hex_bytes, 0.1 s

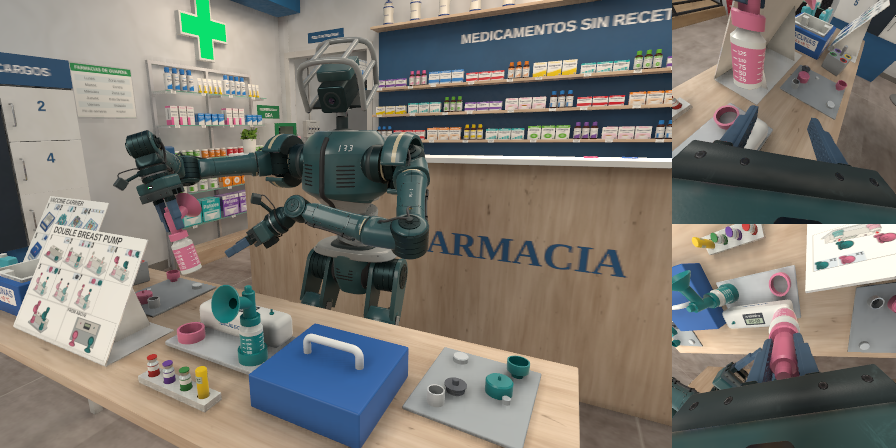R -413 231 992, 27 96 -4, -86 26 45, 27. L -278 310 1052, -85 52 10, 12 0 99, 70. Base. Camera 522, 0 23 97, 100 2 0

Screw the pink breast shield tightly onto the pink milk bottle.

8937B77E77DB7F5577FDC8008008008008008005CD800800800
